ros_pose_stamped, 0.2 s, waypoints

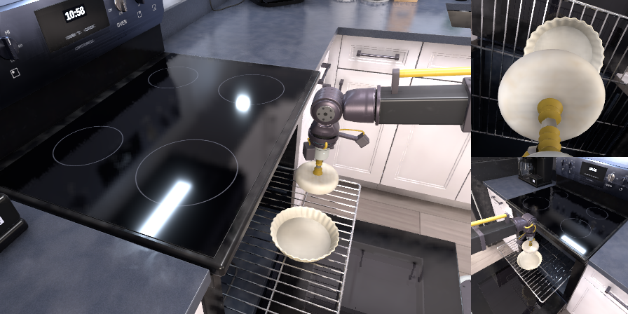R 764 39 796, 0 0 -100, -48 88 -1, 0. Camera 690 705 1360, 32 -72 -62, -92 -38 -4
pose: {position: {x: 0.7635, y: 0.0394, z: 0.7957}, orientation: {x: -0.246, y: 0.969, z: -0.003, w: 0.001}}
gripper: {position: 0.0000}

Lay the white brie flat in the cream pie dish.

pose: {position: {x: 0.7712, y: 0.0666, z: 0.6975}, orientation: {x: -0.251, y: 0.968, z: -0.001, w: 0.001}}
